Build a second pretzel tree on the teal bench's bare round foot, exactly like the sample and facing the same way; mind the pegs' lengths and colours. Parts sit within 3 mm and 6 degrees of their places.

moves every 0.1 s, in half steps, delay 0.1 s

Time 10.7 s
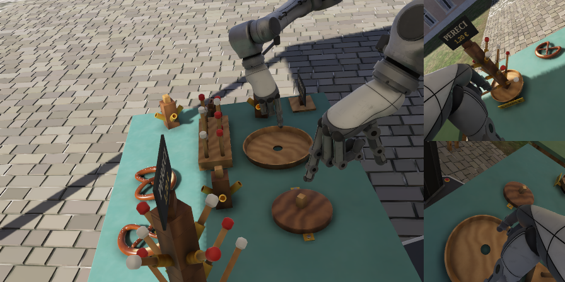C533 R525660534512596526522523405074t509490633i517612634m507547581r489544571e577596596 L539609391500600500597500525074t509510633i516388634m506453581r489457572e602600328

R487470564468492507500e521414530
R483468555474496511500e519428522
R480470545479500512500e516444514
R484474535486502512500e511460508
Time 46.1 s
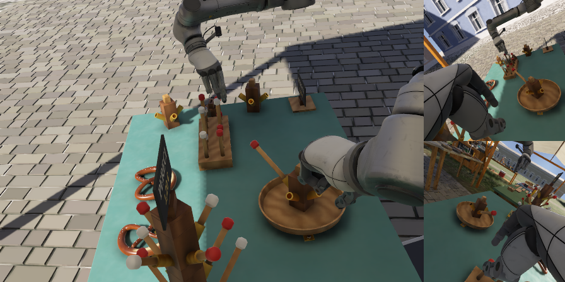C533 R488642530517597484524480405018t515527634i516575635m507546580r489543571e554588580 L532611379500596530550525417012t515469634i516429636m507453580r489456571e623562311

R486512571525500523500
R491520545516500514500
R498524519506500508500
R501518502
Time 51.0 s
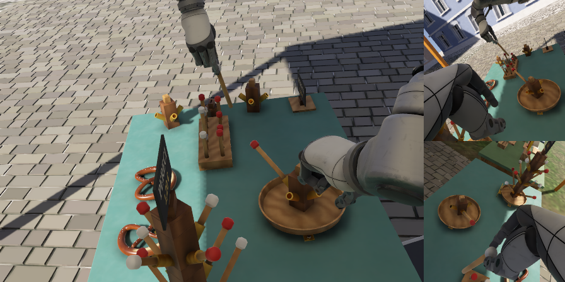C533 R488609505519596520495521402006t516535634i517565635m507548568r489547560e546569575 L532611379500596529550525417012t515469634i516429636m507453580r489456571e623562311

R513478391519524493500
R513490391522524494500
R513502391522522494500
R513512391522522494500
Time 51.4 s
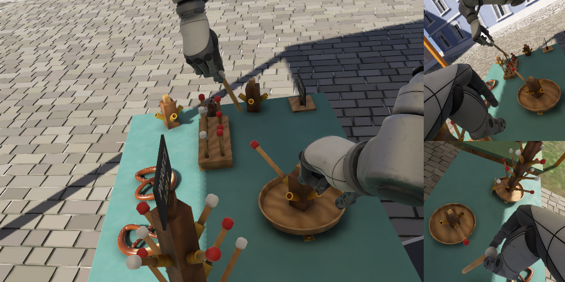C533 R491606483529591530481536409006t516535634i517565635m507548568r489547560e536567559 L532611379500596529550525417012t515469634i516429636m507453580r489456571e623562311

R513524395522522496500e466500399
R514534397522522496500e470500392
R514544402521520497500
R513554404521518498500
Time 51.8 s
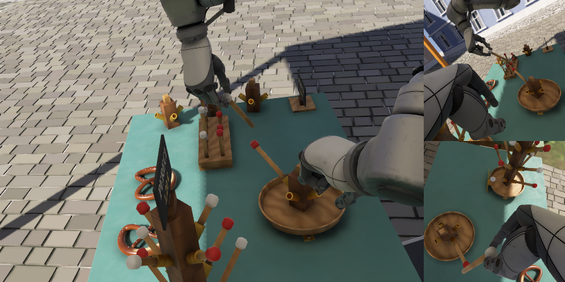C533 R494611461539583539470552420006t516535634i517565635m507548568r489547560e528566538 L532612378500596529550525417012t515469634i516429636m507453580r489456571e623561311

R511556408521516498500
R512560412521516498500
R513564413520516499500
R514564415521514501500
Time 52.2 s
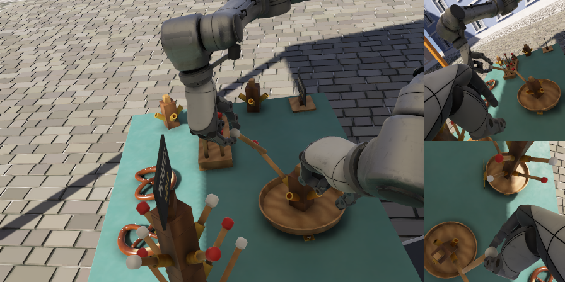C533 R496623442547575547462565434006t516535634i517565635m507548568r489547560e526570515 L532611378500596530550525417012t515469634i516429636m507453580r489456571e623562311

R515568421521512501500
R518568429521512501500
R524568444518512500500
R526564463514508502500
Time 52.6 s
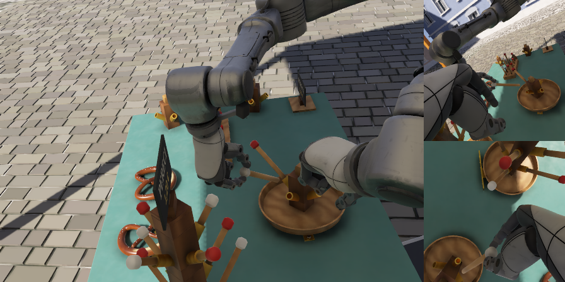C533 R499637425552567553457575449006t516535634i517565635m507548568r489547560e530575489 L532611378500596530550525417012t515469634i516429636m507453580r489456571e623562311

R523548489507504501500
R519528506e503514496
R511512513
hold
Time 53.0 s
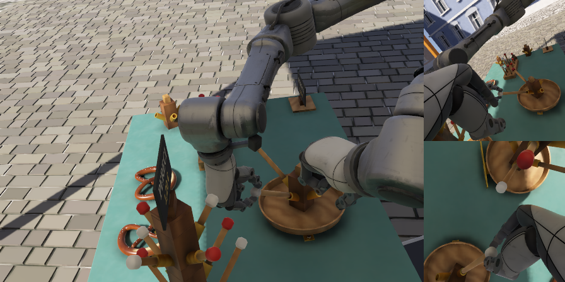C533 R503645423554564555456577454006t516535634i517565635m507548568r489547560e534580481 L532611378500596530550526417012t515469634i516429636m507453580r489456571e623562311

hold
hold
hold
R503498505
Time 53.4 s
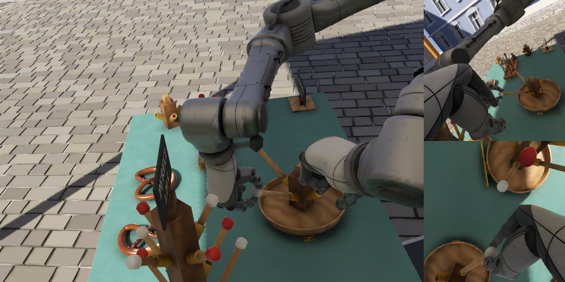C533 R503646423554564555456577454006t516535634i517565635m507548568r489547560e533580482 L532611378500596530550526417012t515469634i516429636m507453580r489456571e623562311

R502498508
R502498508
hold
hold
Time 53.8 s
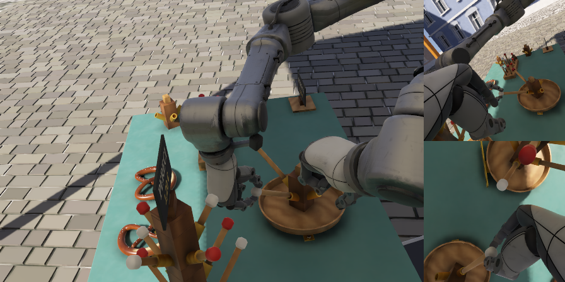C533 R503646423554564555456577454006t516535634i517565635m507548568r489547560e533580483 L532611378500596530550526417012t515469634i516429636m507453580r489456571e623562311

hold
R504496505497500504500
R505494506495500504500
R506498508
R506502508
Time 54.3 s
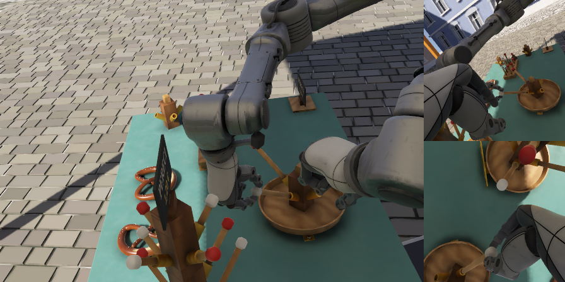C533 R503645424552566554454575453006t516535634i517565635m507548568r489547560e532580485 L532611378500596530550526417012t515469634i516429636m507453580r489456571e623562311

R506504508
R508504507
R509504509
R507504510
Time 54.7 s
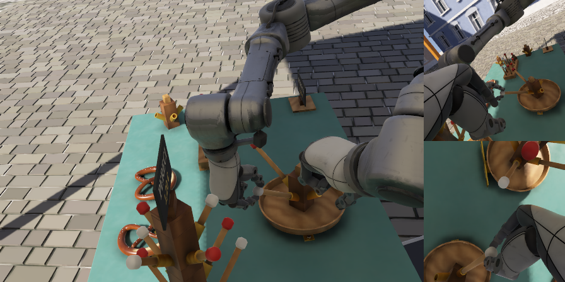C533 R504646425552566554454575452006t516535634i517565635m507548568r489547560e531581487 L532611378500596530550526417012t515469634i516429636m507453580r489456571e623562311

R505502506
hold
hold
hold
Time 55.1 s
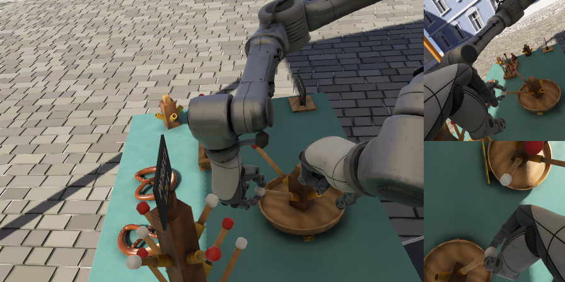C533 R505647425552566554454575452006t516535634i517565635m507548568r489547560e531582489 L532611378500596530550526417012t515469634i516429636m507453580r489456571e623562311

R510506511
R515514517
R515520517504500498500 L502498504
R510518511505500496500t502510498i501490497m500501499
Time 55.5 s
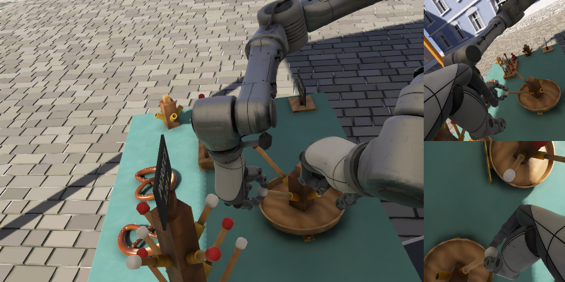C533 R507649427552566554454575453006t516535634i517565635m507548568r489547560e531583491 L532611378500596530550526417012t515469634i516429636m507453580r489456571e623562311

R506512504t501503499i501497499m500500499
Rt500499500i500501500m500499500
Rm500499501
Rt500499500
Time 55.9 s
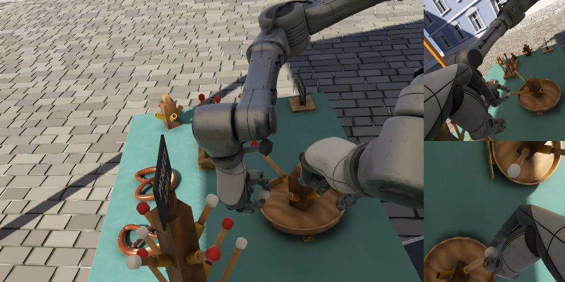C533 R507652428554564555456577454008t516533634i517567636m507548568r489547560e531585490 L532612378500595530550526417012t515469634i516429636m507453580r489456571e623562311

Ri500501500
R502498504t500497500i500503500
Rt499493500i500508500m500500502r500499503
Rt499494500i499506500m500499505r500499506
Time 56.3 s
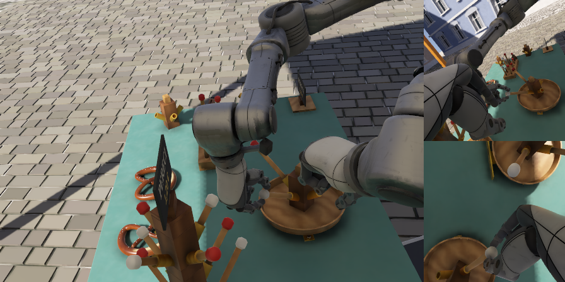C533 R507652428554564555456577454011t515531634i517569636m507547569r489547560e531585490 L532611378500596530550526417012t515469634i516429636m507453580r489456571e623562311

Rt499497500m499500507r500499506
R501496502m499500507r500499506
R493486495m500500506r500498505
R483476488
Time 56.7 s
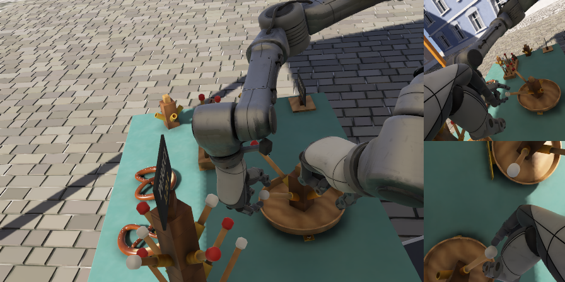C533 R507651428554564555456577454018t515527634i516575636m507547577r489545568e531585490 L532611378500596530550526417012t515469634i516429636m507453580r489456571e623562311

R473468504498502505500r500499502
R466466530495506513500
R463472569492508520500m499500501
R467480596491510522500e475484621
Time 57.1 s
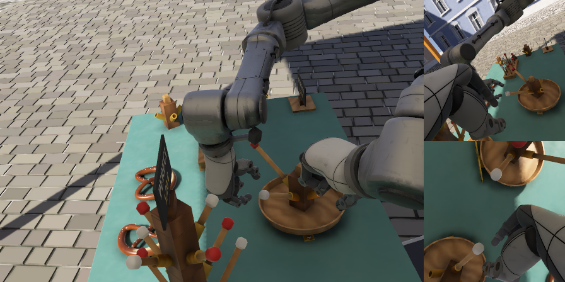C533 R501646430551568553450573454018t515527634i516575636m507547579r489543571e530581491 L532612378500595530550526417012t515469634i516429636m507453580r489456571e623562311

R471486610489512523500
R473488609489512523500
R475492608488512521500
R475492608490512520500
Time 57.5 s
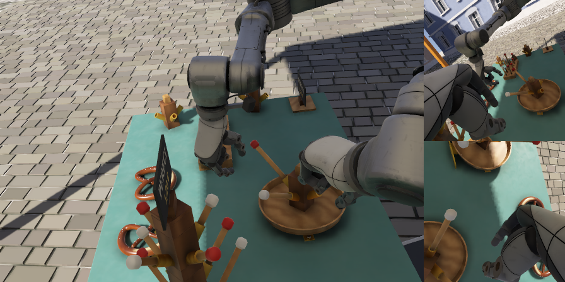C533 R494643451542580543435559453018t515527634i516575636m506546580r489543571e527579519 L532611378500596530550526417012t515469634i516429636m507453580r489456571e623561311

R476494610490512520500
R476494610490512520500e525492610
R476494610487512520500
R476494610487512520500
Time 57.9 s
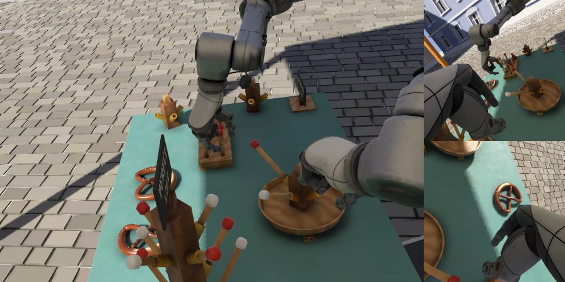C533 R488643473532589533422545455018t515527634i516575636m506546580r489543571e531578545 L532612378500596530550526417012t515469634i516429636m507453580r489456571e623562311

R475494608487514520500
R475494608487514520500
R475494608486514518500
R476494610485514519500e559488585
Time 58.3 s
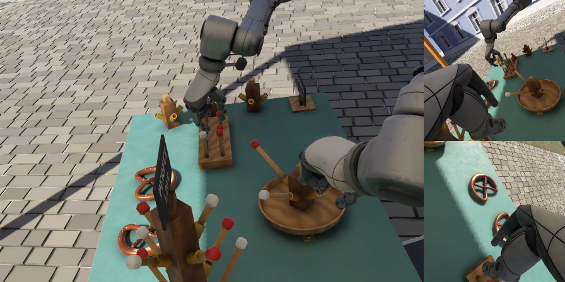C533 R482642495521595522413529460018t515527634i516575636m506546580r489543571e541577567 L532611378500596530550526417012t515469634i516429636m507453580r489456571e623562311

R477496607485514519500e559488576
R477496607486514518500e557488566
R478500604486514518500e555492558
R478502600486514516500e554492551
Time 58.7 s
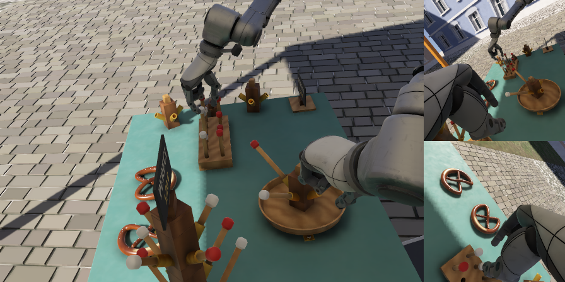C533 R477641517510599510407513467018t515527634i516575636m506546580r489543571e554574584 L532611379500596530550525417012t515469634i516429636m507453580r489456571e623562311

R480510592486512516500e547498542
R482518578488510512500e540502532
R491524549493506508500e518508514
R496522520
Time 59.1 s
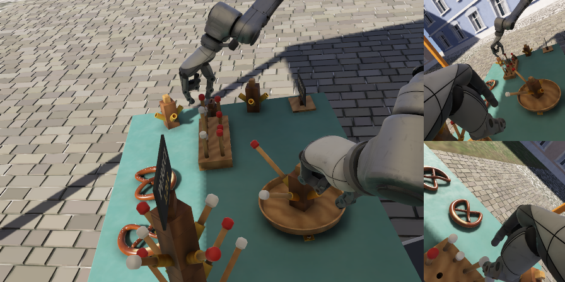C533 R472644534501600501404502473018t515527634i516575636m506546580r489543571e564572593 L532611379500596529550525417012t515469634i516429636m507453580r489456571e623562311

R502516504499502503500
hold
hold
hold
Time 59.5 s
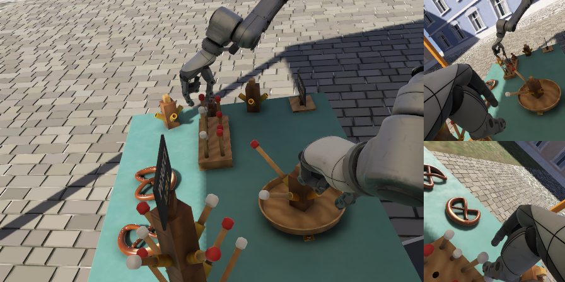C533 R472647536500600500403500474018t515527634i516575636m506546580r489543571e566574594 L531611379500596529550525417012t515469634i516429636m507453580r489456571e623562311

hold
hold
R501498497
R502498495
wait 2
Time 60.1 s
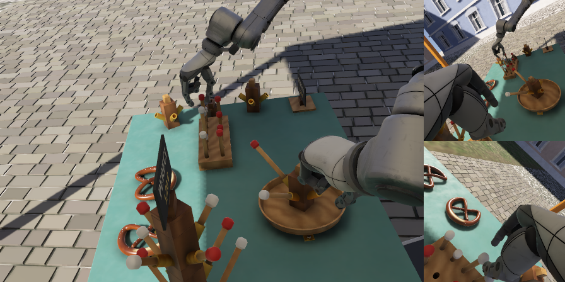C533 R472647535500600500403500475018t515527634i516575636m506546580r489543571e566574594 L532611379500596529550525417012t515469634i516429636m507453580r489456571e623561311

R502496499
hold
R502504499
R503520501
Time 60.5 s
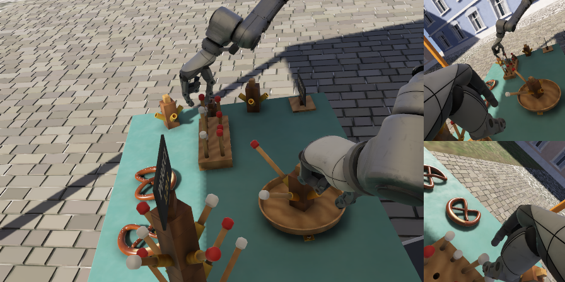C533 R472647535500600500403500475018t515527634i516575636m506546580r489543571e565574594 L532611379500596529550525417012t515469634i516429636m507453580r489456571e623561311

R503530501
R501532502
R503524501
R504512500
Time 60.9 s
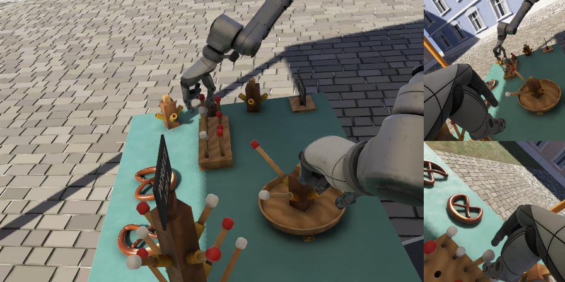C533 R471653535500600500403500474018t515527634i516575636m506546580r489543571e565577593 L532611379500596529550525417012t515469634i516429636m507453580r489456571e623561311

R503502501
hold
Rt500502500i500496500
Rt501504501i500494500
Ri500494500
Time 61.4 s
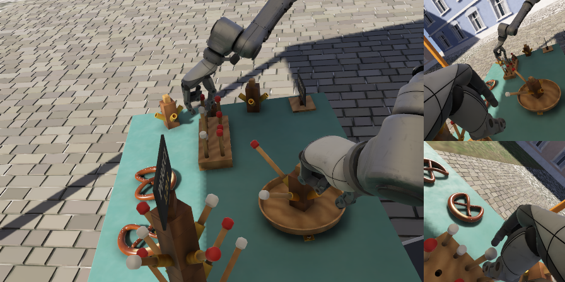C533 R472654535500600500403500474017t515527634i516574636m506546580r489543571e565578593 L532611379500596529550525417012t515469634i516429636m507453580r489456571e623561311

Rt501504500i500494500
Rt501506500i500494500
Ri501494500
Rt500501500i500497500
